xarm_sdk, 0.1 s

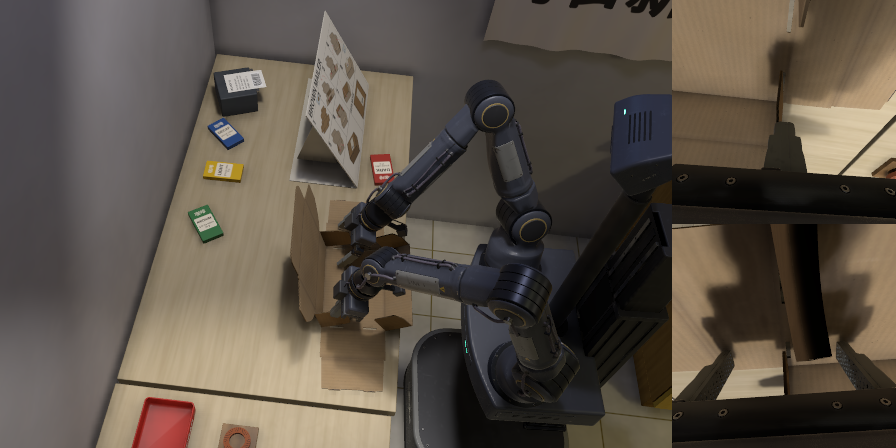R 501 -176 19, 48 1 -88, -2 100 -1, 110. L 511 64 91, 37 0 -93, -3 100 -1, 0. Base. Camera 558 813 1485, -2 -58 -81, -100 -4 6
right.set_servo_cartesian([500.6, -175.8, 18.7, -179.6, 28.9, -178.5])
right.set_gripper_position(850)
left.set_servo_cartesian([511.2, 63.7, 90.7, -179.5, 22.0, -177.9])
left.set_gripper_position(0)
base.move(0.0, 0.0, 0.0)

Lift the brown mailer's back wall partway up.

right.set_servo_cartesian([500.3, -178.6, 18.6, -179.6, 21.0, -179.0])
left.set_servo_cartesian([510.8, 64.8, 84.3, -179.9, 21.7, -177.9])
base.move(-0.1, 0.1, 0.0)
